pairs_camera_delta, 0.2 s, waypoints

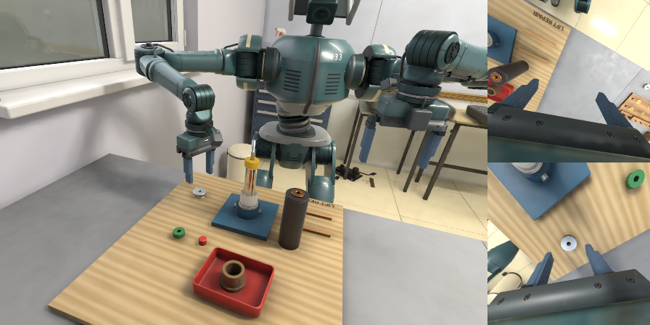R -121 31 748, -7 89 46, -65 31 -69, 62. L 309 -8 563, -7 89 45, 99 10 -5, 110. Base. Camera 456, 7 -89 -45

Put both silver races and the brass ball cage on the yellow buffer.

R: position x=-3 y=+23 z=+14 rotation rx=-0.1 ry=+0.0 rz=+0.1 | L: position x=+0 y=+0 z=+0 | base forward=+0 left=+0 turn_left=+0.0
